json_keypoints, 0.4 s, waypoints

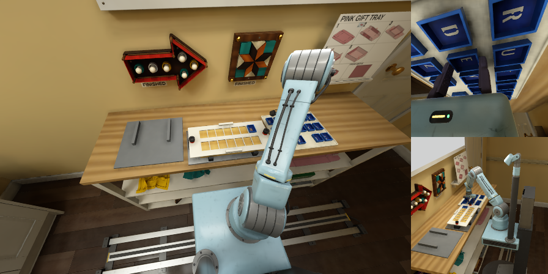R 472 -336 25, 0 0 -100, 100 0 0, 49. Base. Camera 13 175 614, 59 -8 -80, -13 -99 0
{"arm": {"points": [471.9, -336.0, 145.1, 436.9, -336.4, 25.2, 506.4, -336.5, 25.1]}, "base": [0.0, 0.0, 0.000]}

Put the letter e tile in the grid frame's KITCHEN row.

{"arm": {"points": [472.2, -313.2, 185.8, 439.3, -313.6, 65.9, 504.7, -313.7, 65.8]}, "base": [0.0, -0.2, 0.000]}
